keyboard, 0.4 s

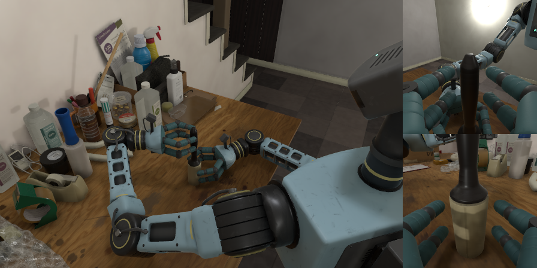R -16 699 686, -89 16 -43, -43 1 90, 57, tips 19 -37 131, 19 36 131, -19 36 131, -19 -36 131. L -31 565 681, 100 2 8, 8 1 -100, 36, tips 19 26 131, 19 -25 131, -19 -25 131, -19 25 131. Camera 1655, 0 63 78, 100 0 0

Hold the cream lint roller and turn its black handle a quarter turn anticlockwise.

R> x1 thumb 0 6 0 index 0 -6 0 middle 0 -6 0 ring 0 6 0 L> x1 thumb 0 -6 0 index 0 6 0 middle 0 6 0 ring 0 -6 0
